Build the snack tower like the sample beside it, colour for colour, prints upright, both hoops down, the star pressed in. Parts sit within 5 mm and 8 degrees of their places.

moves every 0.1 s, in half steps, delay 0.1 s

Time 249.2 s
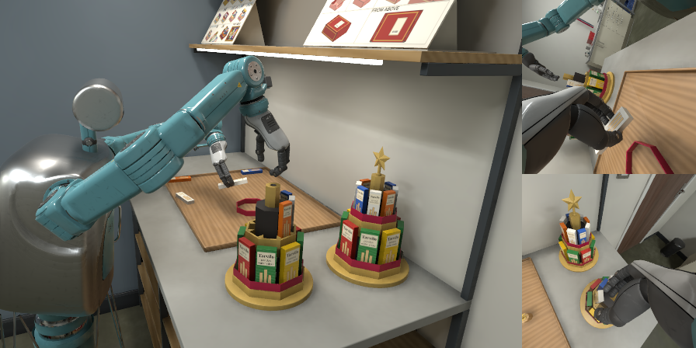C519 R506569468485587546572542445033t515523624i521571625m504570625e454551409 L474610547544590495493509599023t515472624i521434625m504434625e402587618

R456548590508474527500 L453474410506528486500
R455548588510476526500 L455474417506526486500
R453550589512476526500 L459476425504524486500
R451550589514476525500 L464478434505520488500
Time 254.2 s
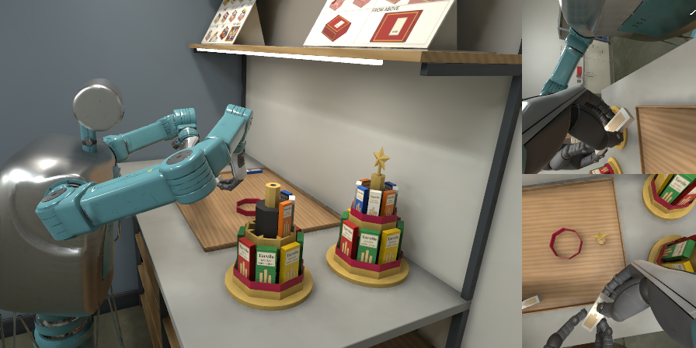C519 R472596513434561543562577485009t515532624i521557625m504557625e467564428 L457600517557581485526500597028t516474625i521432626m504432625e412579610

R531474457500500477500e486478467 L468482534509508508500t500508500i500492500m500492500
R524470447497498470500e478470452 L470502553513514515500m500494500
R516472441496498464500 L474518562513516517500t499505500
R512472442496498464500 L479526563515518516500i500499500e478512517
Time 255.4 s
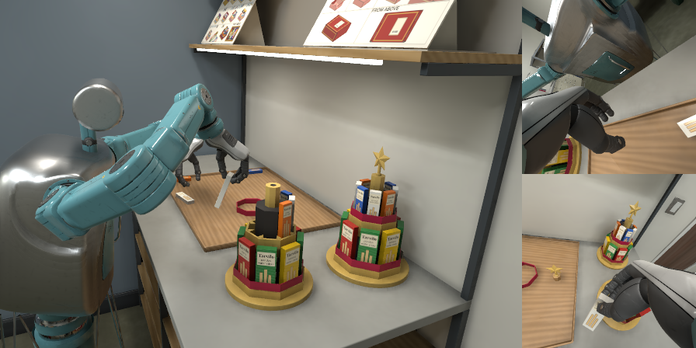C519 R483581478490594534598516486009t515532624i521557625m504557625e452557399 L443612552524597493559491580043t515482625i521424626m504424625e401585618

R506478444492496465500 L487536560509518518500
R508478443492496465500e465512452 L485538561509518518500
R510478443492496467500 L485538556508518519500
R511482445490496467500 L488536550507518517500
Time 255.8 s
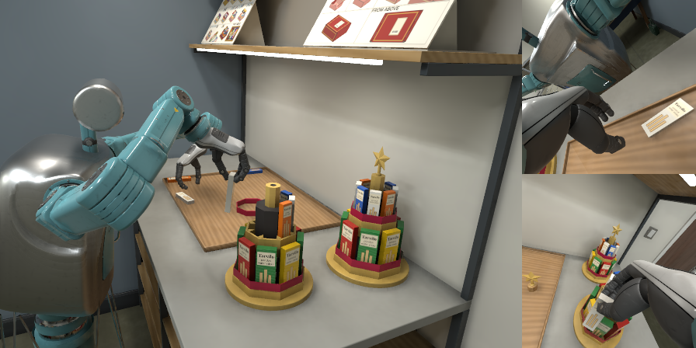C519 R486576466513595529599490489009t515532624i521557625m504557625e446560388 L439620565510599497571495570043t515482625i521424626m504424625e400588620

R515488452492498471500 L490536543506516515500
R519494459493498475500 L494536535505512511500
R528506473495498485500 L496534522
R531516487m500498499 L498530509
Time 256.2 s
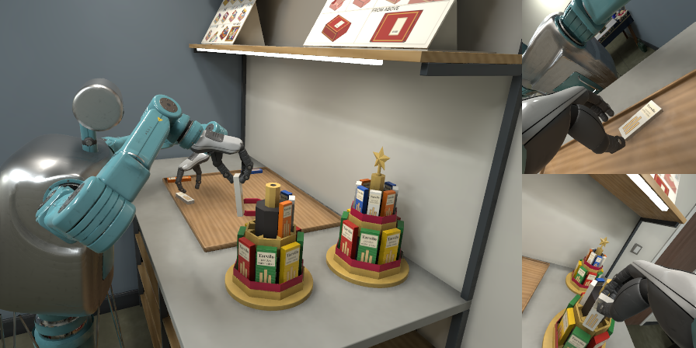C519 R490574456532592524595470492009t515532624i521557625m504557625e440565380 L437627573500600500578500563043t515482625i521424626m504424625e399592620

R524514495499500498500 L500520500
hold
hold
hold
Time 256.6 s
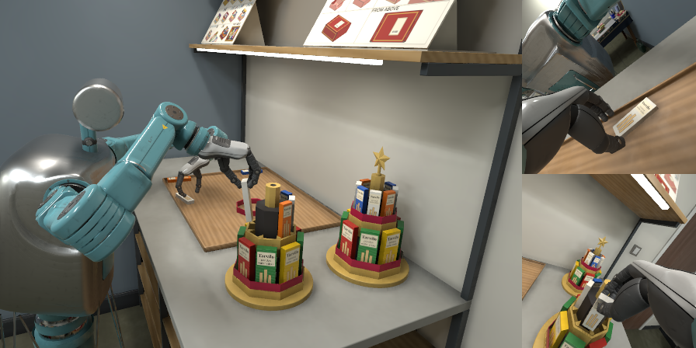C519 R494576455533591523594468492009t515532624i521557625m504557625e440568379 L437631574500600500578500563043t515482625i521424626m504424625e399594620

hold
hold
hold
L500498500
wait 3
R506500500502500506500 L500518500
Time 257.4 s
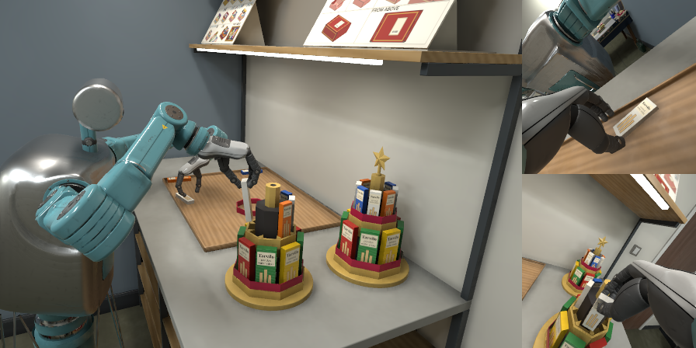C519 R494576455533591523594468492009t515532624i521557625m504557625e440568379 L437630574500600500578500563043t515482625i521424626m504424625e399594620

R512500499505498509500 L500534500
R514504498507498508500 L498540501501498502500
R514508498506500507500 L499532498
R510512497504500505500 L499518498
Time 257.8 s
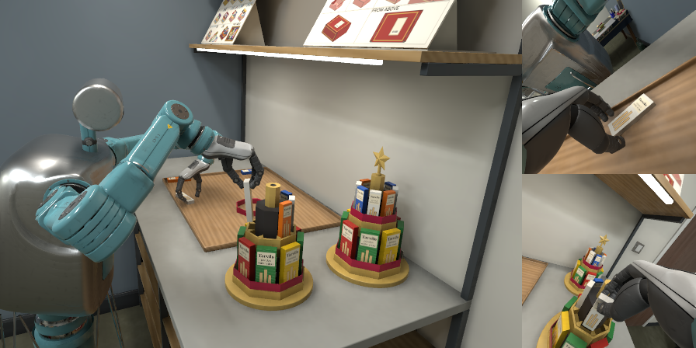C519 R496577455528592526596473492009t515532624i521557625m504557625e440568379 L437636574500600500577500563043t515482625i521424626m504424625e398596620

R506514500
R504510499
hold
R500500500
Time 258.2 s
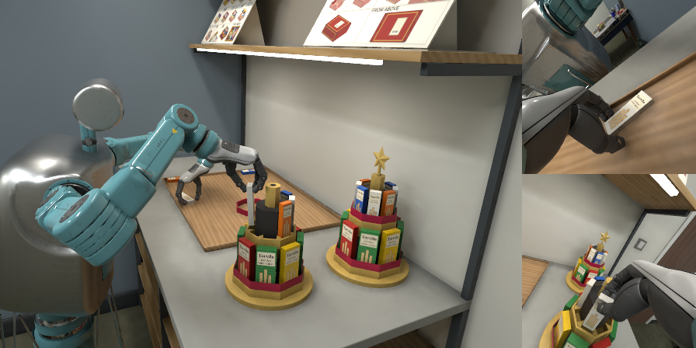C519 R497579455526592528597475492009t515532624i521557625m504557625e440570379 L436638574500600500577500563043t515482625i521424626m504424625e398597620

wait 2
R500502500 Lt500493500i500507500m500505500
R501506498
R501514498 Li500508500m500505500
R500518500 Lt500495500i500508500m500505500
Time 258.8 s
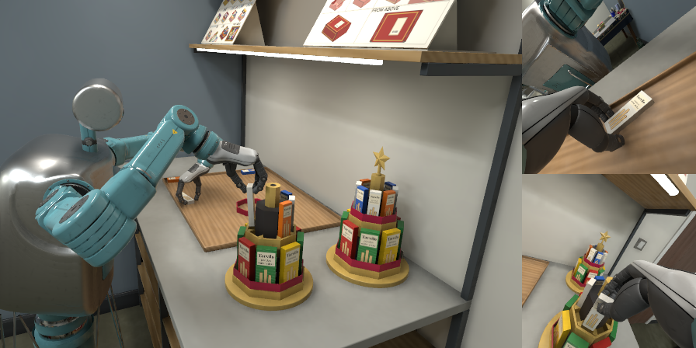C519 R497580455526592528596475492009t515532624i521557625m504557625e440570378 L436638574500600500577500564034t515477625i521429626m504428625e398597620

Lt500495500i500508500m500505500
R500504500 Lt500495500i500508499m500505500
Rt502510497i500493497 Lt500500499i500502499m500505500
Lm500505500
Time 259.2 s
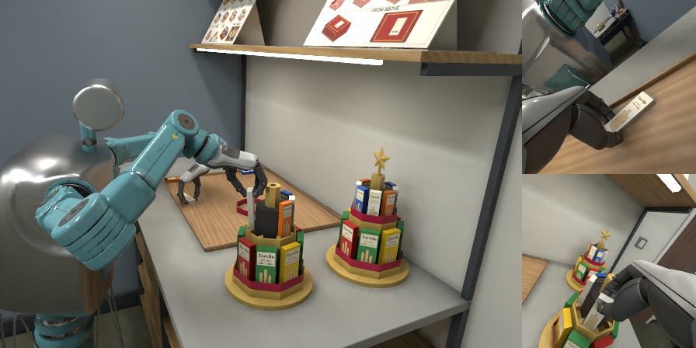C519 R497582455526592528596475492009t515532624i521557625m504557625e440571378 L436638574500600500577500564025t515474625i521435627m504433625e398597620

Lt500496499i500503499m500501500
R500504500 Lt501491499i500506499
R500510500 Lt501487498i499509498m500501499
R500516500 Lt501485496i499510497m500503498e500492500
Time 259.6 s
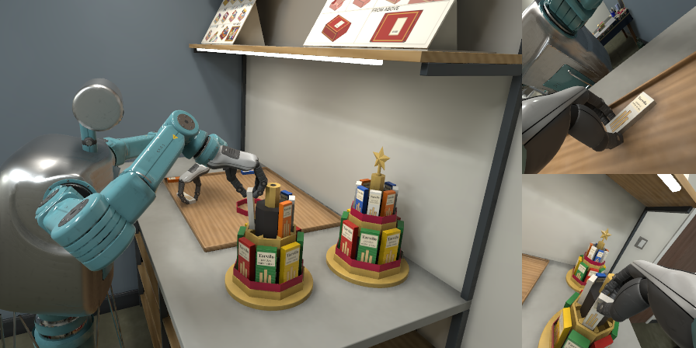C519 R497582455526592528597475492009t515532624i521557625m504557625e440571378 L437638574500600500577500564025t515475625i522436626m504435626e398597620

R500516500 Lt501486497
R500512500
hold
hold
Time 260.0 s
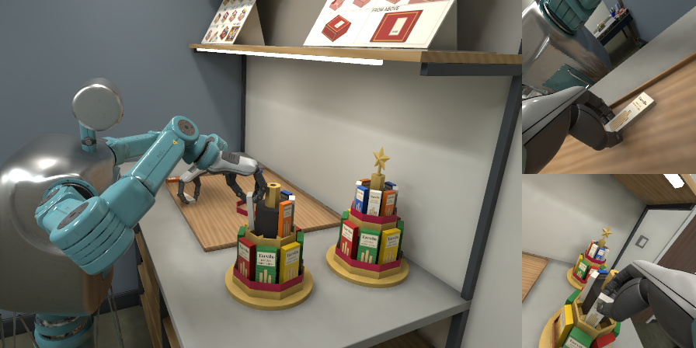C519 R497585455526592528597475492009t515532624i521557625m504557625e440572377 L436638574500600500577500563023t515473625i521436626m504435625e398596620

hold
R498500501t501505499i500497499m500499500 L501476498499496498500
Rt500501500i500499500m500499500 L503452495498492499500
R496500499t500499500i500501500m500501500 L510450491496482499500
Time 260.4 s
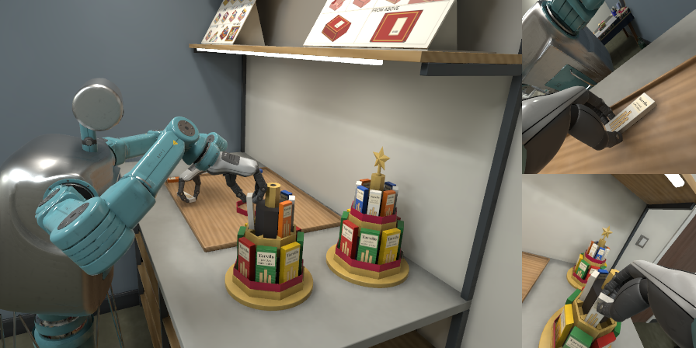C519 R497585455526592528597475492010t515532624i522557625m504557625e440573377 L437635573500600500576500565023t515473625i521437626m504435625e398595620

Rt500498500i500502500m500502500 L514464485492472500500
R496496499t500498500i500502500m500503500 L518476482489464499500
R494490502t500497500i500503500m500503500 L519480480489462499500
R486480502t500492500i500510500m500510500 L519484480490462501500
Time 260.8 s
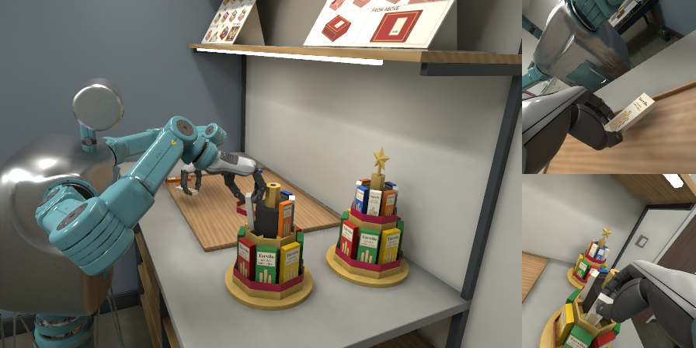C519 R496585455526592528596475492015t515530625i522559625m504560625e440573377 L440628570501600494561504579023t515473625i521437626m504435625e397593621

R482474503t500493500i500511500m500511500 L519488480490462501500
R479474508503504503500 L519488480490462501500e481494508
R481478512506508505500 L519488480490464501500
R487486512504508507500 L519488480490464501500
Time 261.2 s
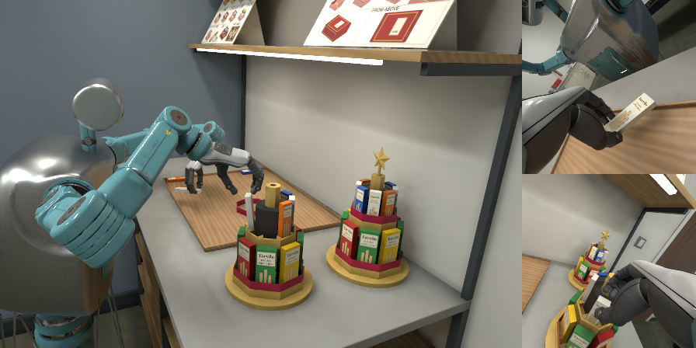C519 R493580456526592529597476490032t515523625i522570625m504570625e440570378 L444625565503599488537510592023t515473625i521437626m504435625e394593622

R493494512504508507500e504478513 L519490480488462503500
R494496516507510508500 L517488480488462503500
R494498521507514510500 L517488480488464503500
R493500525508516512500 L519488480488464503500
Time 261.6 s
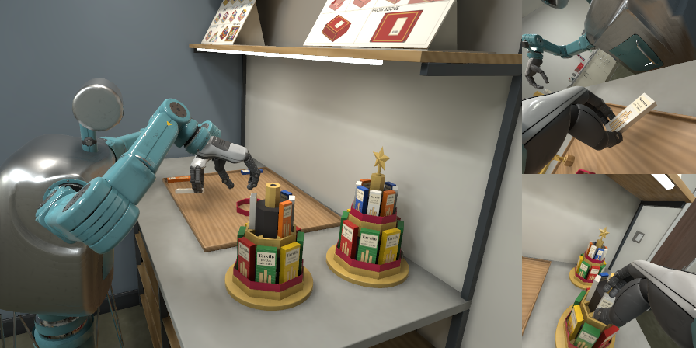C519 R491578459522592531597483482033t515522625i522570625m504571625e441566381 L448622561505598481510518598023t515473625i521437626m504435625e390593624

R494500529510518514500 L519490480487464506500
R494502529511520516500 L519490480487464506500
R494504529509520516500 L520488482487464506500
R496504528509518516500 L519488480487464506500e487490504
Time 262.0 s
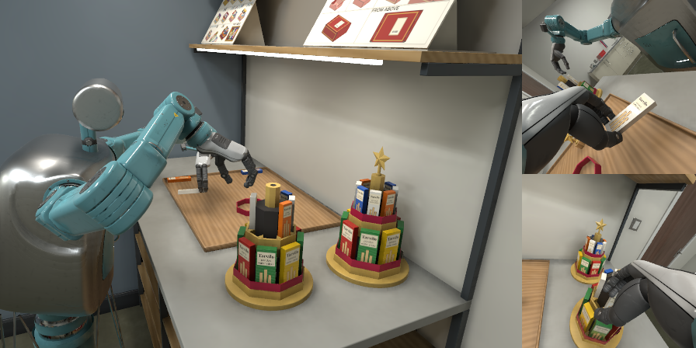C519 R489578465517592535595494468033t515522625i522570625m504571625e445561387 L452620556507596474484527595023t515473625i521437626m504435625e387593625

R496504530509518516500 L519488480488464508500
R496506530509520516500 L519488480488464508500
R496506528509520516500 L517488480488464508500
R496504528509518516500 L517488480488466510500
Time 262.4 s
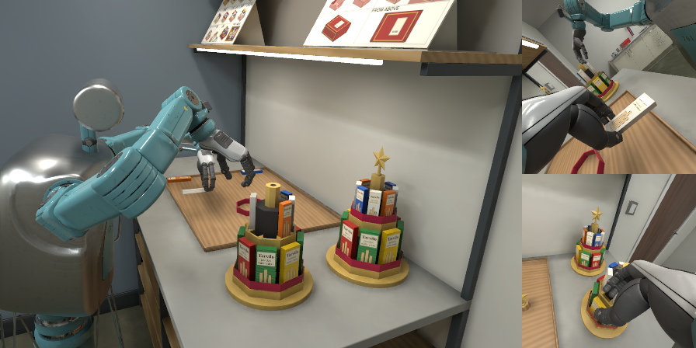C519 R488580472511592539589508455033t515522625i522570625m504571625e449557395 L456617552509594468458533585023t514473625i521437626m504435625e385592625

R496504528507518517500 L519488480486466510500
R496506530507518517500 L519490480486466510500
R496506530507518517500 L519490480486464510500
R498504528507518517500e508484533 L518488478487464512500
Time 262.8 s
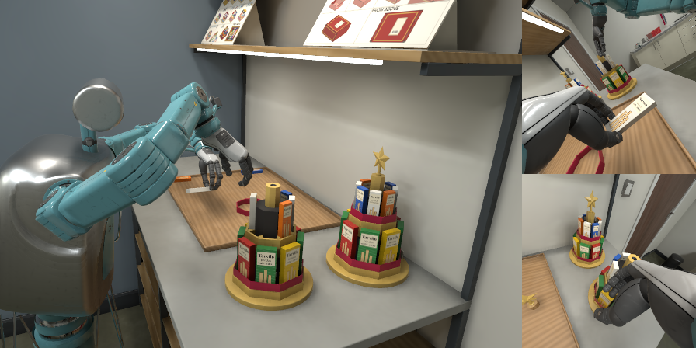C519 R487581478506590543581521445033t515522625i522570625m504571625e452554402 L460615547511592462436536568023t514473625i521437626m504435625e384591626

R498504528507520517500 L518488478485466513500
R496504528505520517500 L519488480486466515500
R496506528505518517500 L519490480486466515500
R496506530506516519500 L519488480486466515500e517478493
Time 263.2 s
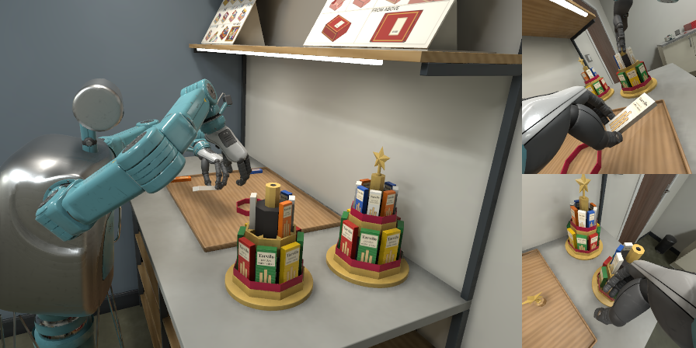C519 R486581484501589546568533435033t515522625i522570625m504571625e454551409 L464612542512589456418534546023t514473625i521437626m504435625e386588625

R496506528506518519500 L519488480486466515500
R496504528505518517500 L519488480486468515500
R498506528505518517500 L519490480484468517500
R496506530506518519500 L519488480484468517500
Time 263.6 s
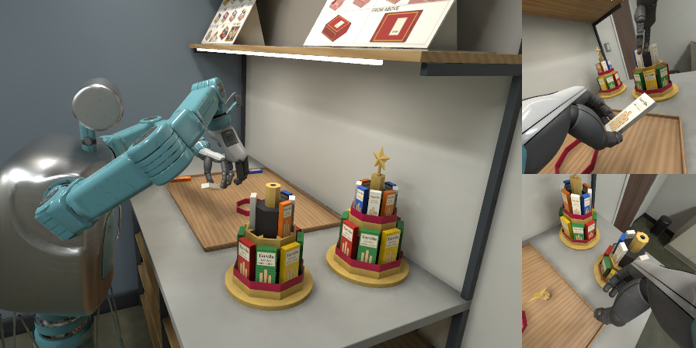C519 R485582490495587550554544429033t515522625i522570625m504571625e457550416 L468610538514585450407528523023t514473625i521437626m504435625e391584623

R495506531504518520500e503490537 L519488480484468517500
R495506531504516520500e497486532 L517488480484468517500
R497508532504516520500e499490534 L518490482486470517500
R496510530503516518500 L517490480486472517500
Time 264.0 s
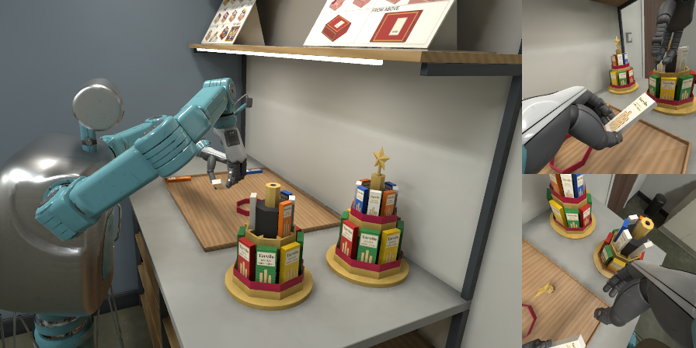C519 R484584497489584553538553424033t515522625i522570625m504571625e457549423 L472607533515581444401517498023t514473625i521437626m504435625e398582620

R496510530503514516500 L518490482486474517500
R495512531502512514500e503500530 L516490483486474517500
R493516533501510512500e496492530 L514492483488476516500
R493520531e497494526 L509494489493484511500
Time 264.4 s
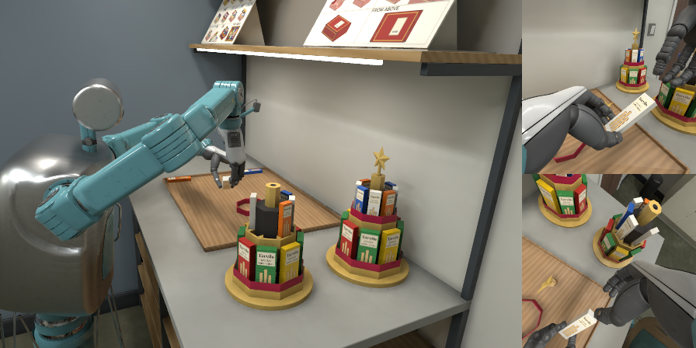C519 R483586504485582556524558422033t515522625i522570625m504571625e458549431 L476605529517578439403504478023t514473625i521437626m504435625e404580616

R493520527501502502500
R494514516
hold
hold
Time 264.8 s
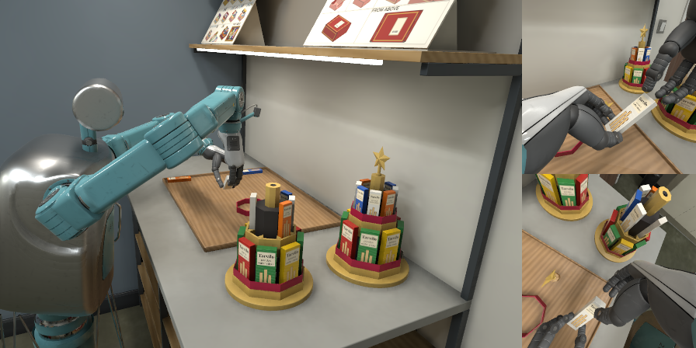C519 R482590508485581556521558422033t515522625i522570625m504571625e458548435 L477605529517577438404500473023t514473625i521437626m504435625e407579614

hold
hold
R502506493506500500500
R503512491513498500500
R501518502511498501500
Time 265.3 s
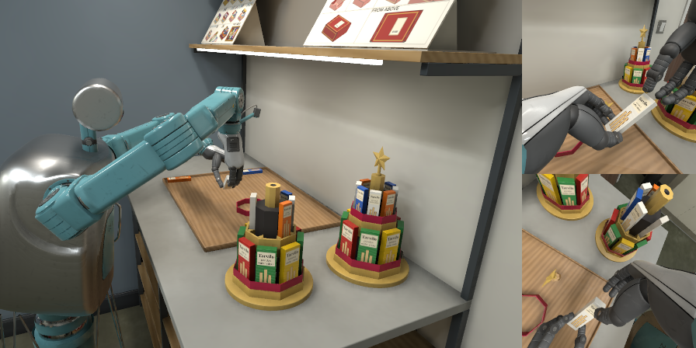C519 R482590508485579559521561423033t515522625i522570625m504571625e459549434 L476605529517577438404500473023t514473625i521437626m504435625e407579614

R496520520
R495518524
R496512516
R498506507
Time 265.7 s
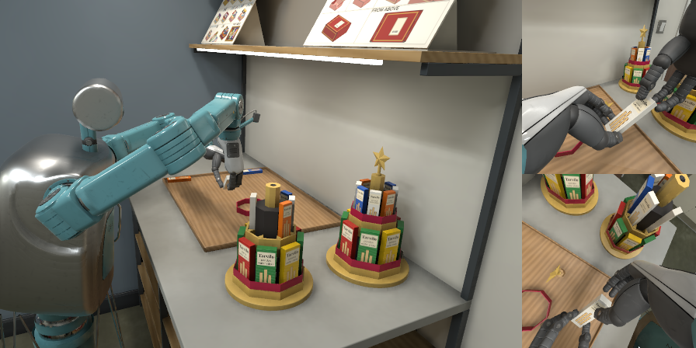C519 R481594511484577561522563426033t515522625i522571625m504571625e460551433 L476605529517577438404500473023t514473625i521437626m504435625e407579614

hold
hold
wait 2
Rt500507500i500495500m500495500
hold
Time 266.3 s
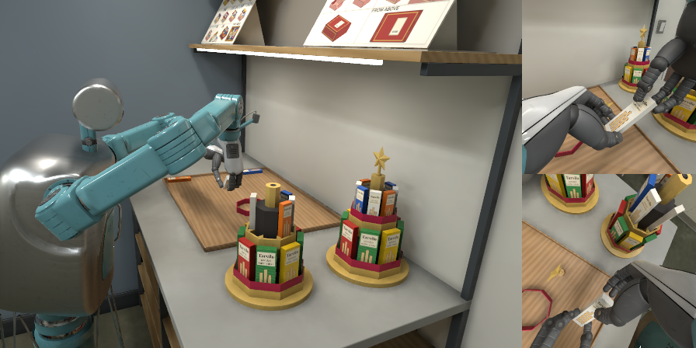C519 R481594511484577561522563426033t515522625i522571625m504571625e460551434 L476605528517577438404500473023t514473625i521437626m504435625e407579614

Rm500495500
Rt500505500i500495500m500495500
Rt500504500i500495500m500495500
Rt500504500m500495500
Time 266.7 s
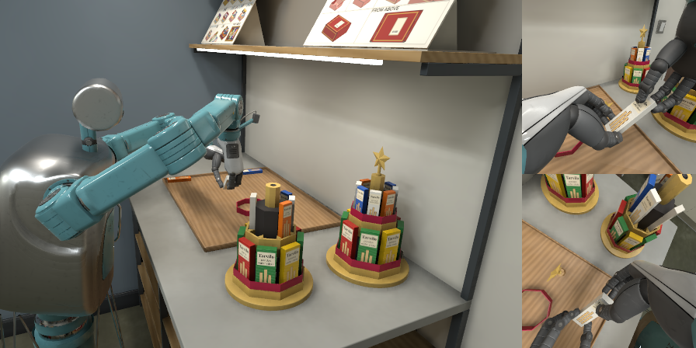C519 R481594511484577561522563426021t515529625i522565625m504565625e460551434 L476605528517577438404500473023t514473625i521437626m504435625e407579614

Rt500505500i500495500m500495500
Rt500505500i500495500m500495500
Rt500500499i500495500m500495500
Rt500504498i499499499m500499499
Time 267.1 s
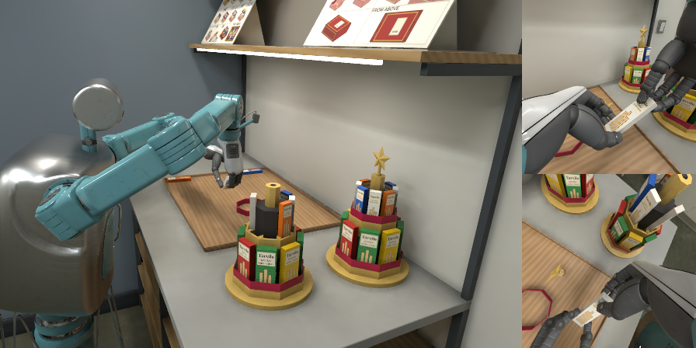C519 R481594511484577561522563426012t515533625i522560626m504560626e460551434 L476605528517577438404500473023t514474625i521436626m504435625e407579614

Rt501509497i499497498m500499498
Rt501514496i499496498m500499498
Ri500494498m500497499
Rt501511497
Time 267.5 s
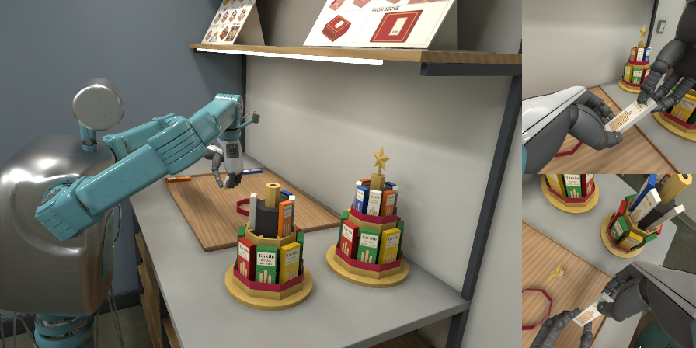C519 R481594512484577561522563426010t515534624i521559625m504560625e460551434 L476605528517577438404500473023t514474625i521436626m504435625e407579614

hold
Rm500496498
Rt501510497
Lt502490498i500507498m500502500
Lt501497500i500502500m500501500
R500498500 L500498500t500501500i500499500m500499500
L500496500t500501500i500499500m500499500
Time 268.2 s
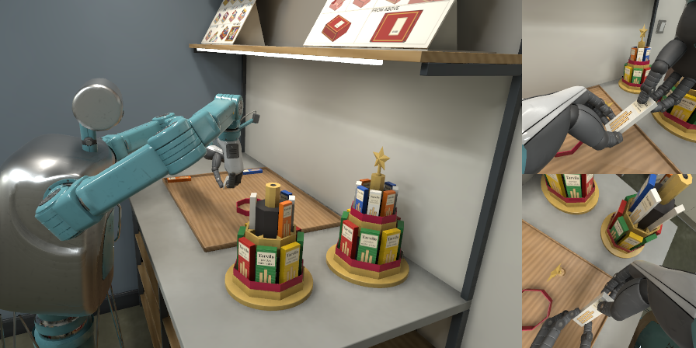C519 R481594511484577561522563426010t515534624i521559625m504559625e460551434 L476605528517577438404500473024t515474625i521436626m504435625e407579614

R501494496 L499494502t500501500i500498500m500498500
R504486480501496496500 L496484516t500502500i500498500m500497500
R508480462502490491500 L490474530502502499500t500505499i500493499m500494499
R507480454502482485500 L480476546505508496500t500508499i500490499m500491500e452492527
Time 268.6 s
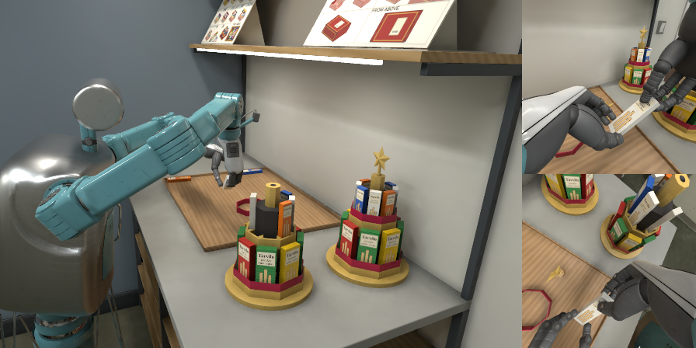C519 R481593510484577561523563426010t515534624i521559625m504559625e460551432 L476603530517577438404500473028t515476625i521434626m504433625e406578615

R504482457500476479500 L471486557510514493500t500506499
R501486462501472475500 L466498562514518490500t501503500
R502488464501470475500 L464506561516520489500
R502490464501470475500e485500450 L465510556516520489500m501500500
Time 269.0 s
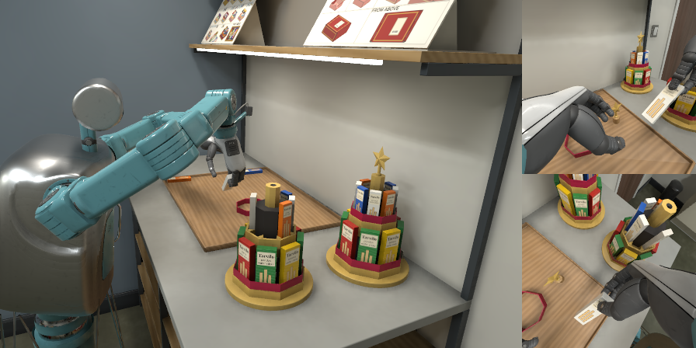C519 R482589501485579559543559432010t515534624i521559625m504559625e458550422 L471600541516580442402507482044t515483624i521424625m503425625e394578621

R502490466499470475500e483500451 L466512554516522489500t500499500
R501490466500470477500e486506452 L466514554514522492500
R501492466501470477500e486510452 L466514554514522492500
R501492466501470477500 L467514551514522492500
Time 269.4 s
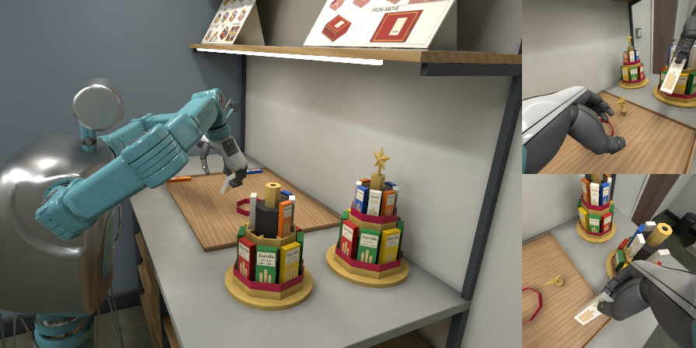C519 R483587493487581556567549444010t515534624i521559625m504559625e455550411 L463602553514585449401515498043t515482624i521424625m504424625e380583626

R501490466500470477500 L467514551516522491500
R501490466500470477500 L468514553516522491500
R501492466500468477500 L468516553515522494500
R501492466500468477500 L468516553515524494500
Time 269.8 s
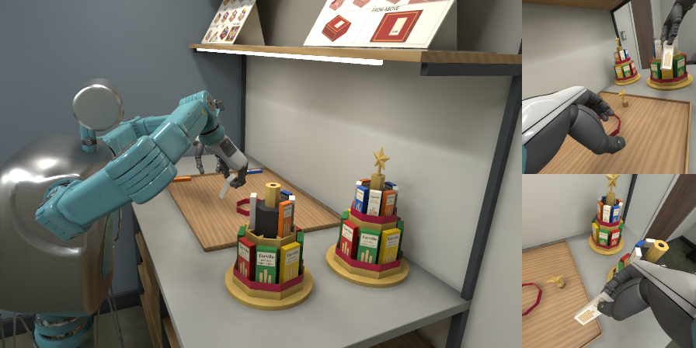C519 R483585486489583554585536461010t515534624i521559625m504559625e452554401 L456606564512589456404521515043t515482624i521424625m504424625e368587628

R502492466500468477500 L467516551515524494500
R502490466500470477500 L465516552515524494500
R501490466500468479500 L466516554515524495500
R501490466500468479500 L468516553515524495500
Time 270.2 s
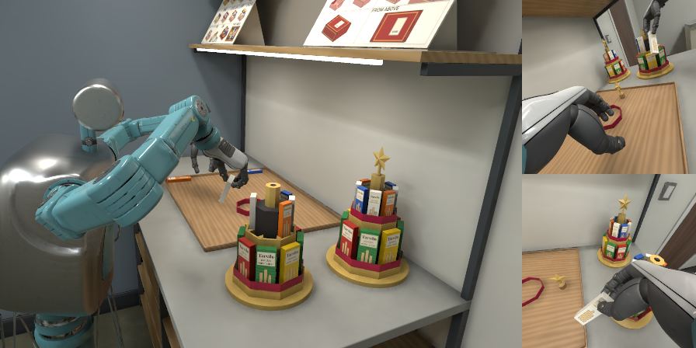C519 R483584479491585551596521482010t515534624i521559625m504559625e448560390 L449609576510592463409523533043t515482624i521424625m504424625e358589628

R501492466498468480500 L467514551513524496500
R501492466498468480500 L467516551513524496500
R501492466498468480500 L466516554513524496500
R502492466498468480500 L468516553513524496500
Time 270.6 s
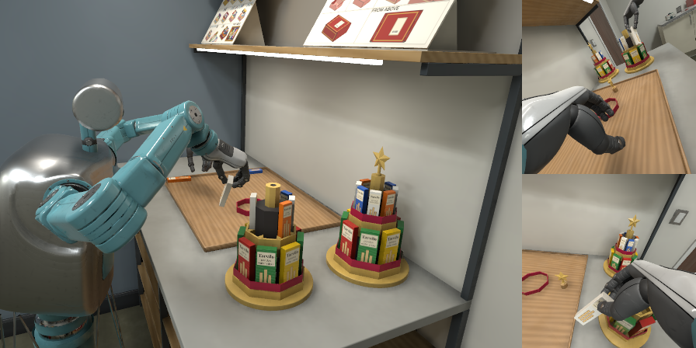C519 R483582472493587549600505506010t515534624i521559625m504559625e443567382 L442612587508595471417522551043t515482624i521424625m504424625e352590627

R502492466498466480500 L467516551514524498500
R504490465498466480500 L467516551515524500500
R504490465498466480500 L468516553514524498500
R504492465498468480500 L466516554514526498500
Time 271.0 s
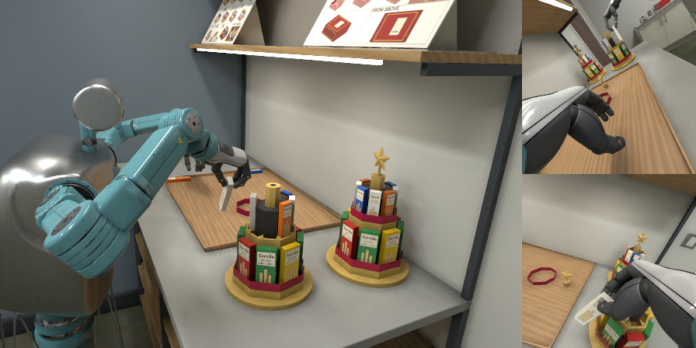C519 R484580464494589546595491529010t515534624i521559625m504559625e438574375 L435616598506598479428518566043t515482624i521424625m504424625e348590626

R504492465496468480500 L465516552513526500500
R506492465497466482500 L467516551513524500500
R507490467497466482500 L469516551513524500500
R509490466497466482500 L467516551513524502500
